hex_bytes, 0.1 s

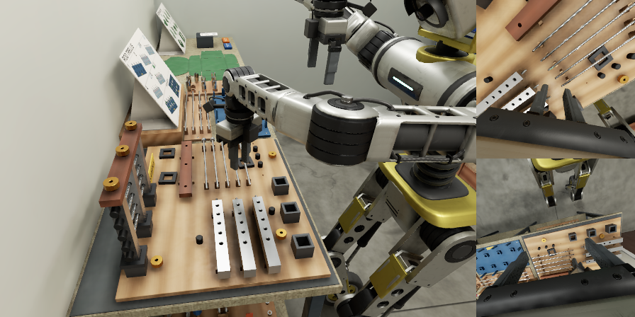R 194 247 725, 0 100 0, 12 0 -99, 110. L 2 450 637, 0 100 0, 69 0 72, 30. Base. Camera 1419, 0 57 82, 100 1 0

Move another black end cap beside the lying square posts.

8008008008008008000008449038627F97F77BEBA1800800800
